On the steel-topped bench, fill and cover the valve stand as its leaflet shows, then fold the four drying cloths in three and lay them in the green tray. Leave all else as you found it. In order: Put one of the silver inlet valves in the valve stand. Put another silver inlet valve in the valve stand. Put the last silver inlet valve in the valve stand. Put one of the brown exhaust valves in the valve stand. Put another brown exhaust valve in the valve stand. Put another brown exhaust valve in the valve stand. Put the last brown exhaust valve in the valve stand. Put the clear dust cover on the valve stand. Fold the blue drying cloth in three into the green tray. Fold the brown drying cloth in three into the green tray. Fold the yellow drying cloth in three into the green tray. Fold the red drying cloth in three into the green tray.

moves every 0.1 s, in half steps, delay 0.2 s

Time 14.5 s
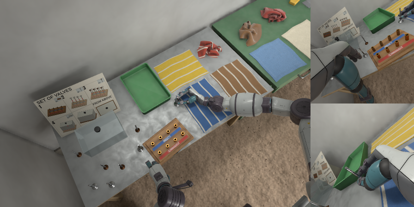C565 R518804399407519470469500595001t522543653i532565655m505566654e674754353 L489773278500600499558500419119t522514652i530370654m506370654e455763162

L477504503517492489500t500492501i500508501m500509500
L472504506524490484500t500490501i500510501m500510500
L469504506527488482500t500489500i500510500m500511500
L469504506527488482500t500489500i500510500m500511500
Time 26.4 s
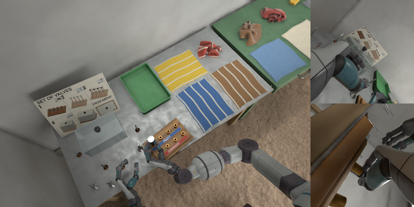C565 R476786324475475593404495473001t519544653i527565655m506567654e620819317 L450779293524514596597500475037t521471653i530413655m506413654e476792123

R501506499
R500506500
hold
hold
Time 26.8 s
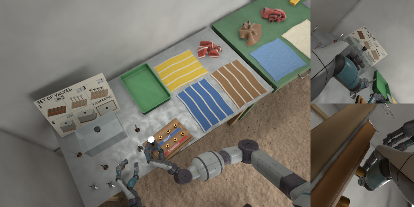C565 R476787324475475593404495473001t520544653i527565655m506567654e621820317 L450779293524514596597500475037t521471653i530413655m506413654e476792123

hold
hold
Rt504515496i501488496m500497499
Rt501502500i500498500m500499500
Rt500499500i500501500m500501500
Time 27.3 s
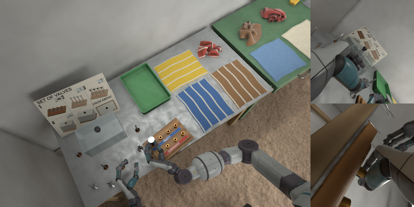C565 R476788324475475593404495473002t520544653i527565655m506567654e621820317 L450779293524514596597500475037t521471653i530413655m506413654e476792123

hold
Rt500500499i499505501m500502500
Rt500501499i500503500m500502500
Rt500498499i500502498m500505500
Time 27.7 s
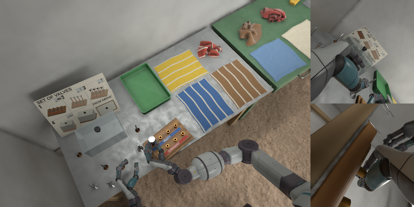C565 R476788324475475593404495473006t519540653i527565655m506568655e621820317 L450779293524514596597500475037t521471653i530413655m506413654e476792123

Rt501494500i501511498m500509500
Rt502490500i501520496m500511500
Rt502487500i502524499m500509500
Rt501489500i502515501m500512499
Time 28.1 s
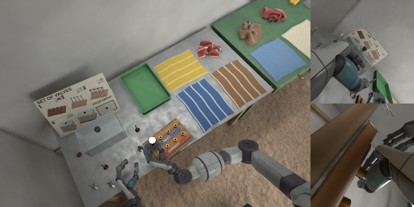C565 R476788324475475593404495473019t520535653i528574653m506576654e621820317 L450779293524514596597500475037t521471653i530413655m506413654e476792123

Rm500511500
Rt500498500m500507500
Rt500501501
Rt500502500
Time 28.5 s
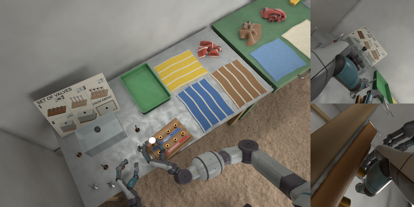C565 R476787324475475593404495473044t521525653i530589654m506589654e621820317 L450779293524514596597500475037t521471653i530413655m506413654e476792123

Rt500502500
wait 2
R503500494
R504500487
R507498479
R507496473
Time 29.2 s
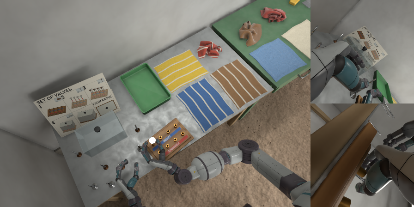C565 R477788323475475593404495473042t521527653i530589654m506589654e621820316 L450779293524514596597500475037t521471653i530413655m506413654e476792123

R508492466
R513488462e494506494
R514478466e494500500
R514470475e494496503
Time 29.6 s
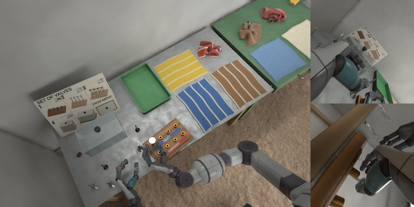C565 R478786317474475593404495472042t521527653i530589654m506589654e620822314 L450779293524514596597500475037t521471653i530413655m506413654e476792123

R513462482e493492504
R513460487e494490506
R513456490e493488507
R511458491499500501500e493488507
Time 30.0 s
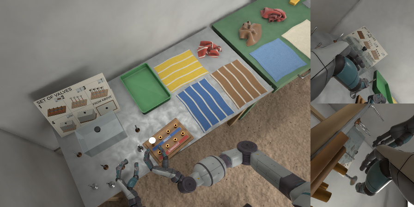C565 R481780312474475593404495472042t521527653i530589654m506589654e619820315 L450779293524514596597500475037t521471653i530413655m506413654e476792123

R510464493
R507474496
R504486499
R501496499
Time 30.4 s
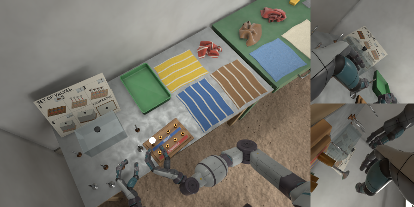C565 R483773311474475593404495472042t521527653i530589654m506589654e618818317 L450779293524514596597500475037t521471653i530413655m506413654e476792123

hold
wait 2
R500500506501500499500
R500502511501498499500
R503504520501496499500
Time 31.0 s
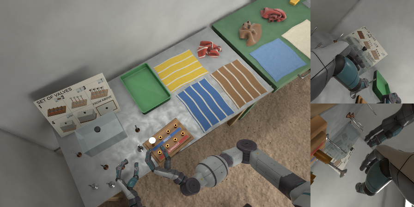C565 R484772310474475593404495472042t521527653i530589654m506589654e618818317 L450779293524514596597500475037t521471653i530413655m506413654e476792123

R504506527503496497500
R507508535504494496500
R509508542506492497500
R511510551506492497500e550492527
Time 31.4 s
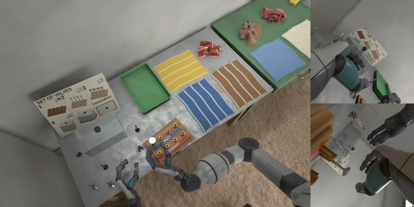C565 R484772315471473592405497470042t521527653i530589654m506589654e622817320 L450779293524514596597500475037t521471653i530413655m506413654e476792123

R513510558506490494500e554490528
R517512562507490493500
R523510568507488493500
R527510569506486494500
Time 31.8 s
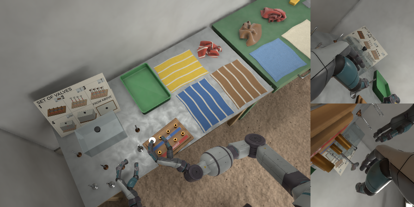C565 R487774326465471589407502464041t521527653i530589654m506589654e633814326 L450779293524514596597500475037t521471653i530413655m506413654e476792123

R533510575504486493500
R538516583506486492500e586470532
R541518586506484492500i502499501e589466529
R545510579504482493500e591462528
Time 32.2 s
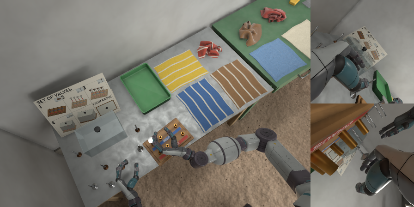C565 R492776340455470584411507455041t521527653i529589654m506589654e648809333 L450779292524514596597500475037t521471653i530413655m506413654e476792123

R552504572501480493500e592454527
R558504569499478493500e596452522
R562504568496478493500e595450518
R568504565493476493500e596450514
